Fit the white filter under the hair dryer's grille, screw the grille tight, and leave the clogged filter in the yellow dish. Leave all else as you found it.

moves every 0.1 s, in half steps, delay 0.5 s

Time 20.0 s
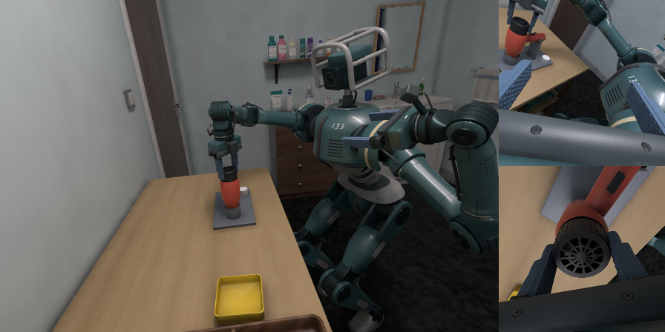C522 R474586452500600500555500583057e492551522 L563541408443518580575470559110e623599376

R498500499502386501500
R500500500502386501500
R500498500502412501500
R500494500500454500500
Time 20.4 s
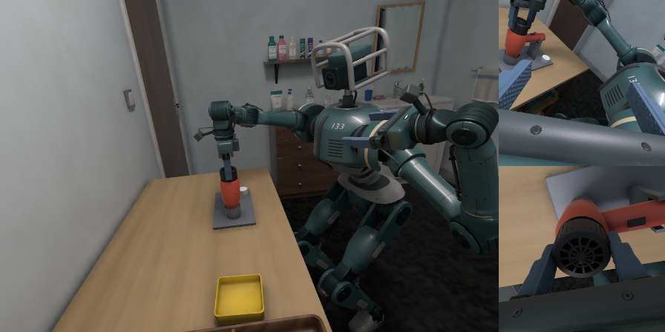C522 R474586452500600499469501595057e491552522 L563541408443518580575470559110e623599376

R500492500
hold
hold
hold
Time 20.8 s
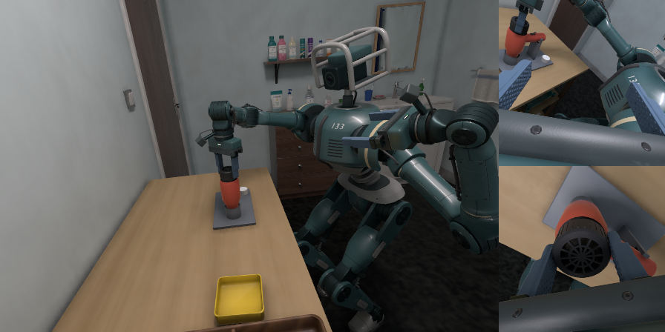C522 R474586452500600500413500549057e491552522 L563541408443518580575470559110e623599376

R500480500 L484516501498500499460
R499460502 L467534501498500499460
R492450507499504502500e512462501 L447556501498498496460
R481456519498510503500e507460515 L433568503498498496460
R459462542498512503500e497472535 L422572508496498495464
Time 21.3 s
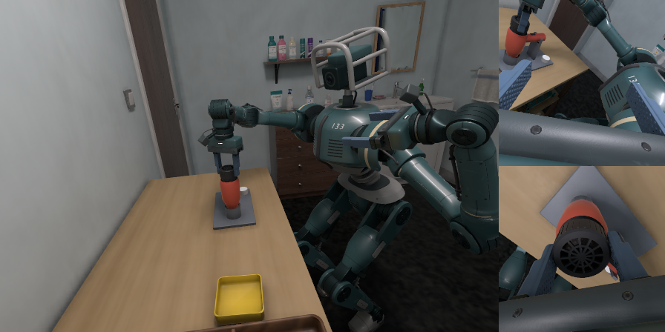C522 R474585452500600500410500543057e492551522 L563541408443518580575470559110e623599376

R442472562495514504500e485484554 L419570513495498496500
R440482562494520505500 L415566517494496495500
R448488554491526509500 L413562521495496494500
R455492544491532509500 L412556525496496495500
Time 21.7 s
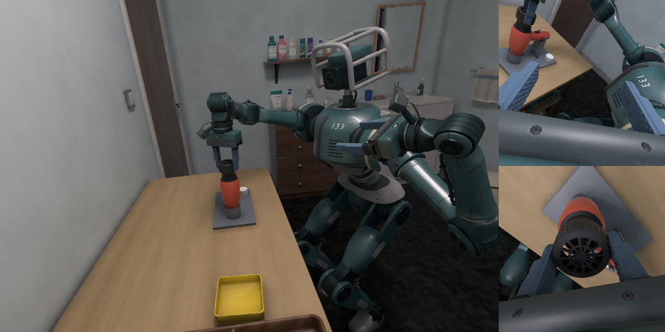C522 R473577453499600499411500545057e493545522 L555549408443520580574470560085e623603377

R455492544490534510500 L412550529495496494500
R454494546490536510500 L411542537491492491500e447480484
R452494549490536510500 L412536539486490485500e430480484
R448494554489536509500 L414532543479484475500e405478488
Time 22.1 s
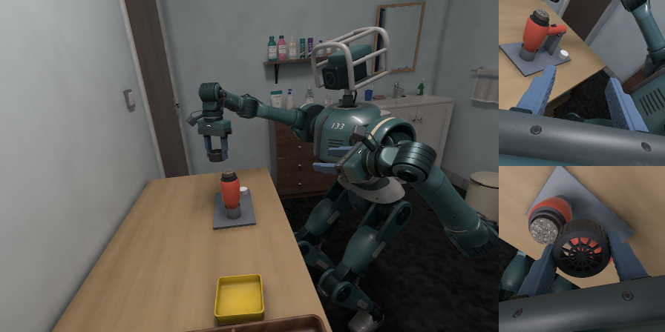C522 R462572464496600496417499556057e490543533 L537563411443525578572469562054e621602377

R446494557489534512500 L416526543470478466500e387468492
R444494560489534512500 L419518547466474462500e370460502
R440494562489534512500 L419512550466474462500
R437496566490536510500 L419504553466472462500
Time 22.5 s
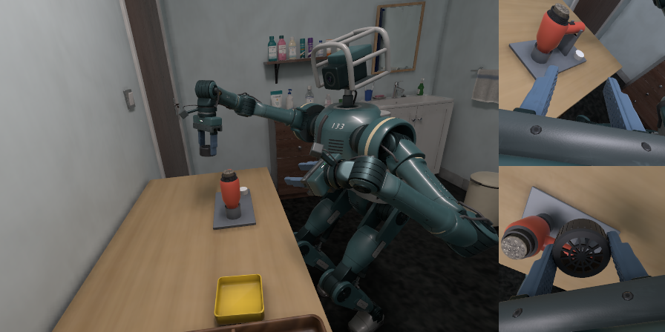C522 R454571472488599491431498572057e489543541 L521572416443530576569468565054e615599374

R437496566490534510500 L421496557464470464500
R447496555491528509500 L426488560464470468500
R459498542494520505500 L430484562465470470500
R479500522498510503500 L434478560468472472500
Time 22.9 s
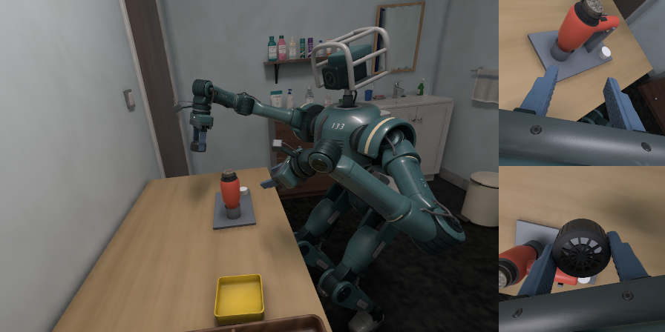C522 R441569485477596487454501589057e488544554 L502578427444559558550469581054e585591374

L439474560469474475500e411396594
L452476549474478481500e441400581
R503498500500500500500 L467480535481482489500e463428564
L483488517
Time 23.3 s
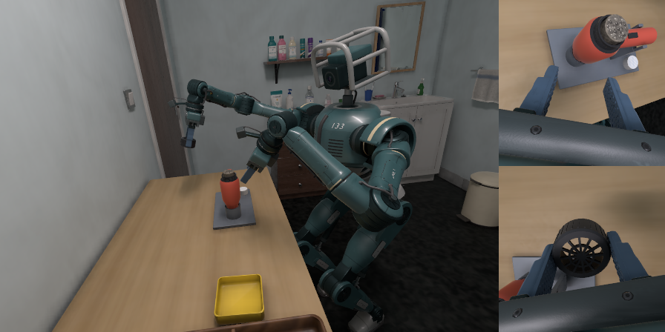C522 R429569497468594487475505597057e488545561 L486578439452583530526481595054e555576386

R500500500
L498498499500500500500
hold
hold
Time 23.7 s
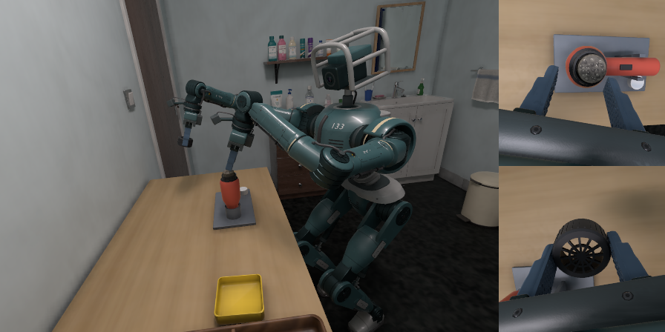C522 R427568499467593487477505597057e488545561 L475573450464593505507498600054e541557403

hold
hold
L498514503
L497528508
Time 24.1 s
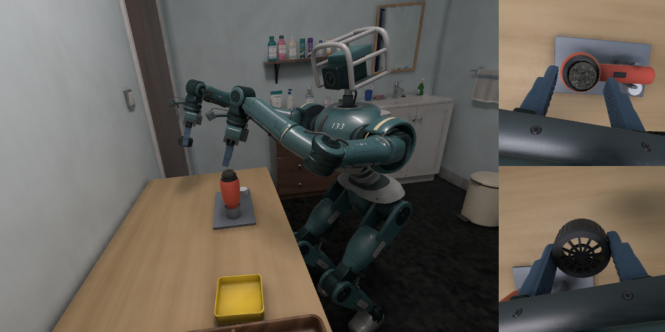C522 R428568499467593487477505597057e488545561 L473572451465594502505500600054e541556404

L497540508
L499542504
L500538500
L500528500
L500514500
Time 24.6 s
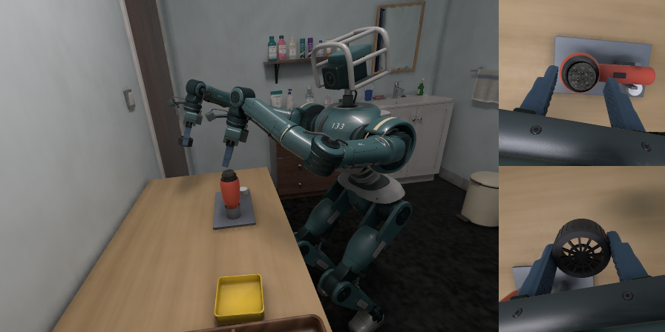C522 R428568499467593487477505597057e488545561 L473575452465594502505500600054e540557404

hold
hold
L500500500500500500495
hold
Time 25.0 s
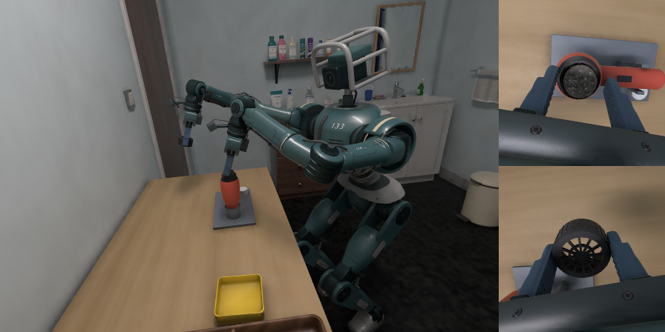C522 R428568499467593487477505597057e488545561 L473582453465594502505500600054e540561403

L500500500500500500495
L500500500500500500495
hold
L500500500500500500495
hold
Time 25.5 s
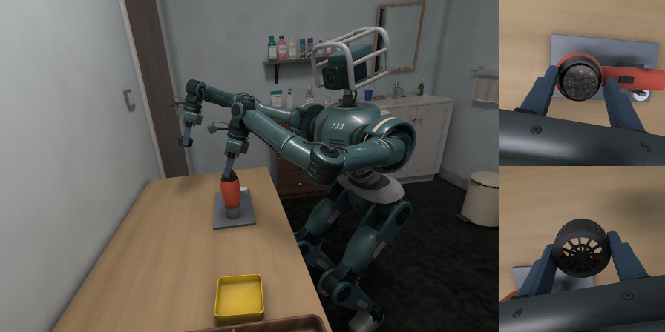C522 R428568499467593487477505597057e488545561 L473583453465594502505500600049e540562403

L500500500500500500495
hold
L500500500500500500495
L500498500500500500504
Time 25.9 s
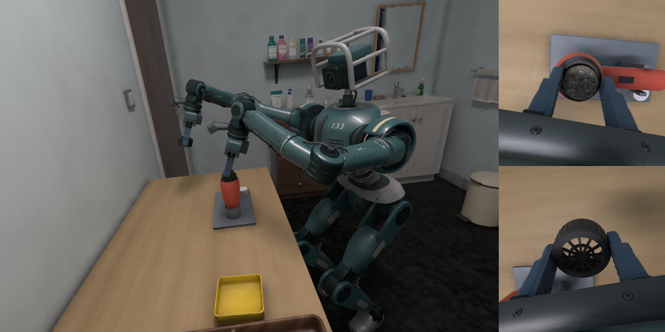C522 R428568499467593487477505597057e488545561 L473583453465594502505500600039e540562403

L500480500
L500464497
R500500500 L502460484500496500500
L503472465500494500500
L506490435500490500500
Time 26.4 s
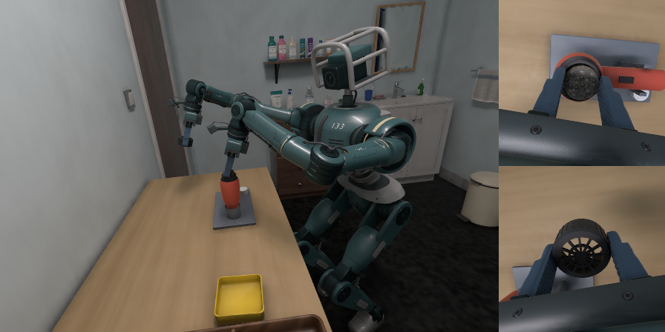C522 R428568499467593487477505597057e488545561 L473583453465594502505500600038e540562403

L509506410500486500500
L511520397500480500500
L511526394500474500500
L511532394499474502500
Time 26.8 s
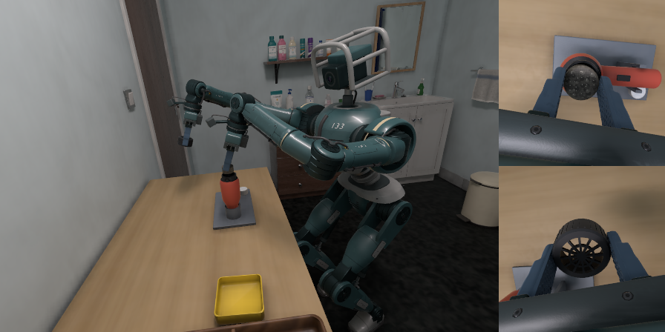C522 R428568499467593487477505597057e488545561 L473577451465594501503500600038e541559404

L510532395499476502500
L511534397498478499500
L511534397498480499500
L511536397500482500500
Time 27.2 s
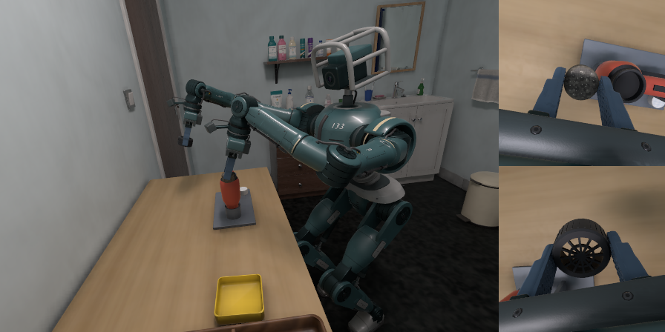C522 R428568499467593487477505597057e488545561 L475578433465594497492500600038e547560395

L511536397499480502500
L511538397499478502500
L512540399499478502500
L512542399499476502500
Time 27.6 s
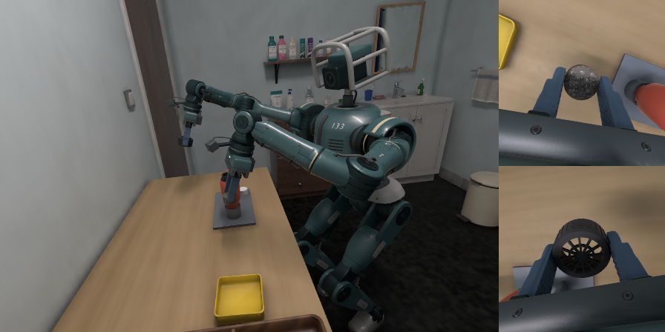C522 R427569499467593487477505597057e488545561 L477586408466594490473500596038e558565384

L510544401499474502500
L511546404500480500500
L509550413498486499500
L507548436497492500500
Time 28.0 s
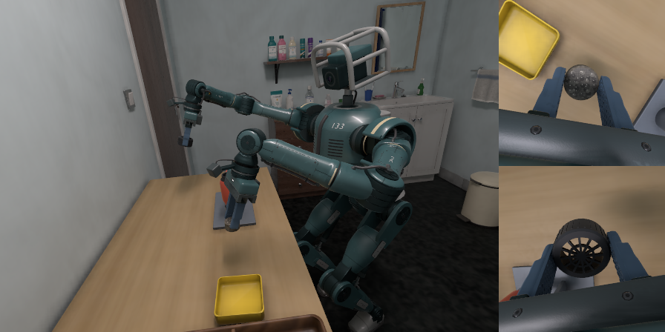C522 R428568499467593487477505597057e488545561 L479593390467593486461500592038e564568379

L506542462499494502500
L502524484
L501508496500498500500
hold
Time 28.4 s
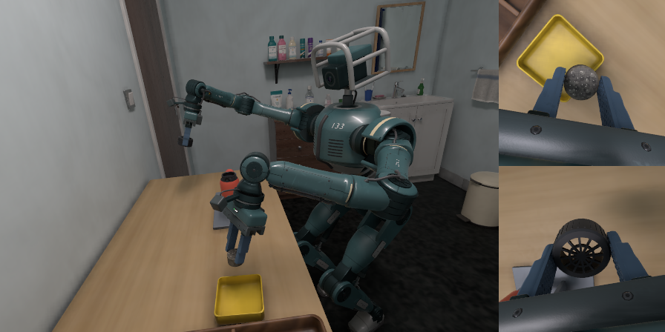C522 R428568499467593487477505597057e488545561 L481604367470593481447500584038e571573376

hold
L499500502
hold
hold
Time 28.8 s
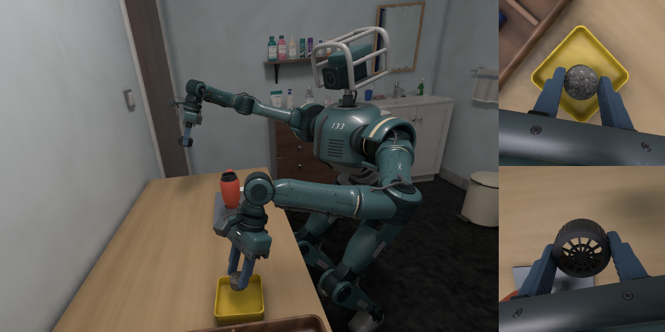C522 R428568499467593487477505597057e488545561 L482609362470593480444500583038e572575375

L500500503
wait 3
L497522500
L496544502
L498558503
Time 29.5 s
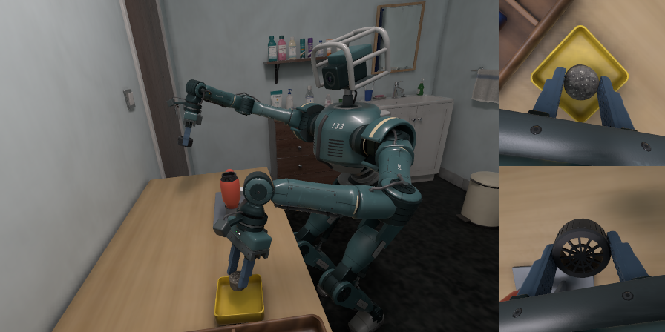C522 R428568499467593487477505597057e488545561 L482609363470593479444500583038e572575375

L499556502
L500544500
L500530500500500500516
hold
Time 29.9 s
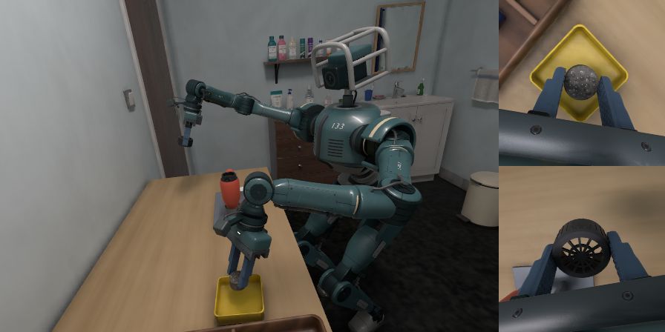C522 R428568499467593487477505597057e488545561 L482612363470593479444500583038e572577375

L500504500
hold
hold
hold
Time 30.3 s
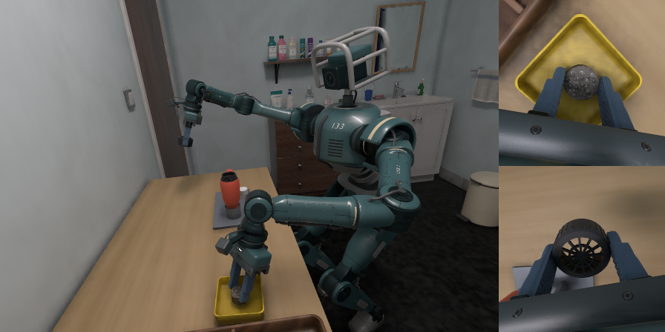C522 R428569499467593487477505597057e488545561 L481622363470593480444500583038e573581376

hold
hold
L501498498
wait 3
L500478500
L502454504500502500500
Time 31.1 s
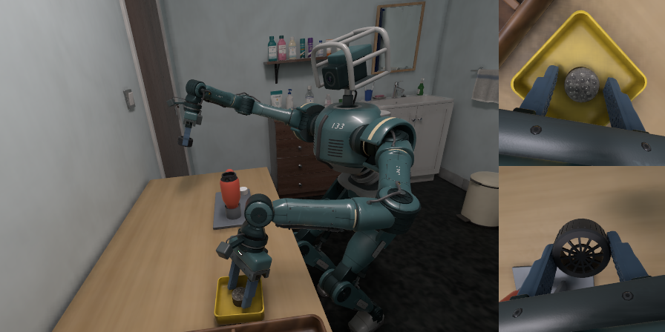C522 R428568499467593487477505597057e488545561 L481623363470593480444500583054e573581376

L511432525500504500500
L523430549500504500500
L536440573501506498500
L544456589501508498500
L548474600501508498500
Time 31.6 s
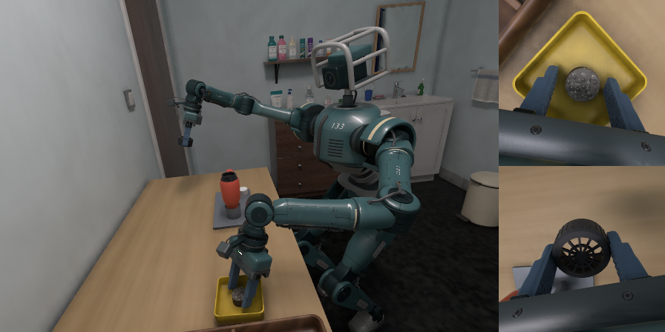C522 R427569499467593487477505597057e488545561 L481620363470593480444500583054e573579375

L550486604501506498500
L550494604501506498500
L549496605501506498500
L544498609501506498500
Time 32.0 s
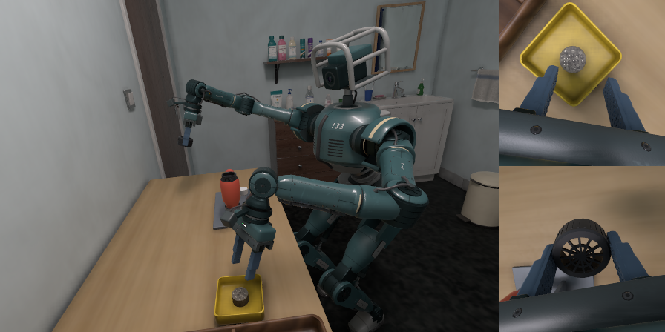C522 R428568499467593487477505597057e488545561 L487607374469593481447500585054e577575373

L537500612503506500500
L528502614503506500500
L519500616502506497500e441492526
L509498616501506498500e428474537
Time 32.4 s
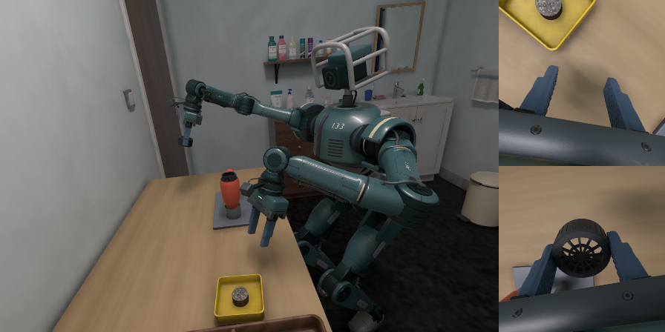C522 R428569499467593487477505597057e488545561 L497604395468593482451501587054e579575372

L499498616501506498500e425456542
L491498615501506498500e422458552
L480498612501506498500e420472563
L471500610501506498500e420468575
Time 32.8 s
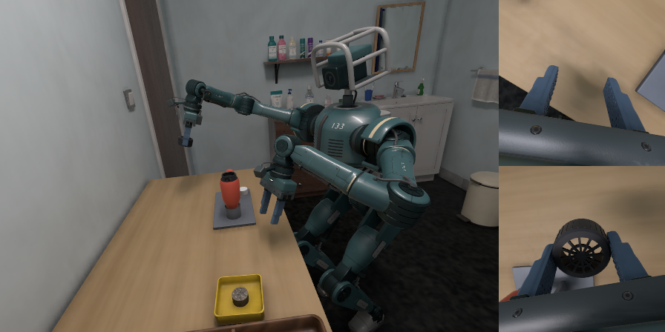C522 R428568499467593487477505597057e488545561 L504604415467593484455500589054e574576374

L461500608500506500500e425464582
L453496605502506501500e433472585
L450500605502506501500
L449504604502506501500
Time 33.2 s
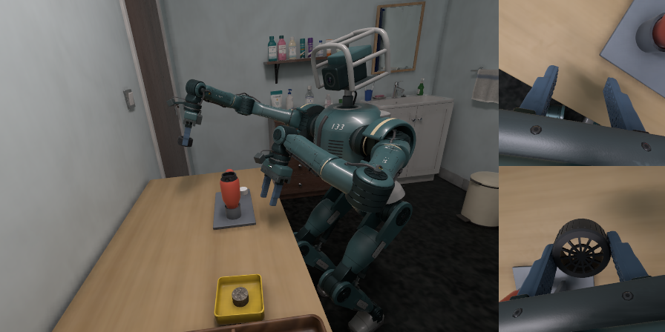C522 R428568499467593487477505597057e488545561 L504603442468594485459500591054e554568387

L447506603500508500500
L448510598500508500500
L451518593502506501500
L462528572502504501500
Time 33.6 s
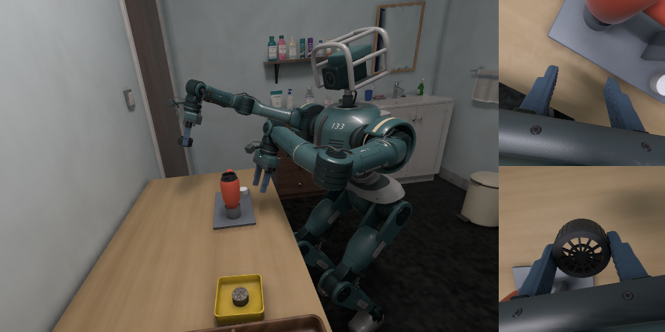C522 R428568499467593487477505597057e488545561 L496603464468594487463500593054e540562404

L477534545502504501500
L489524519
hold
hold
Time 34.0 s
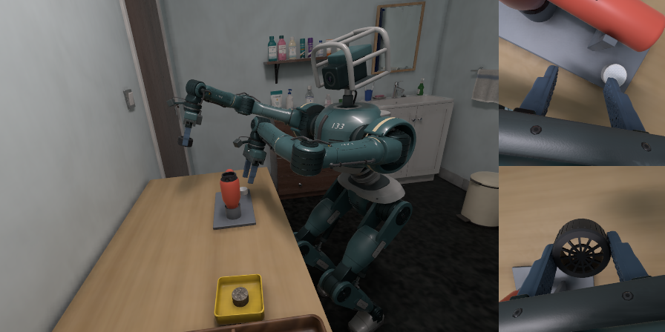C522 R428568499467593487477505597057e488545561 L486605482468594488466501594054e532562420

hold
L498514499
L497530498
L497542498
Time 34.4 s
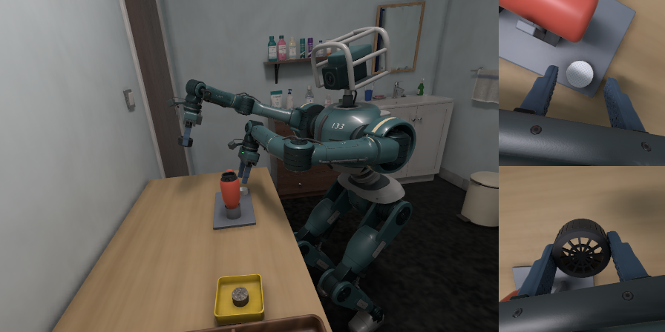C522 R427569499467593487477505597057e488545561 L481610493468594489469500595054e529565430

L498544499
L500538500
L501530498
L501516498
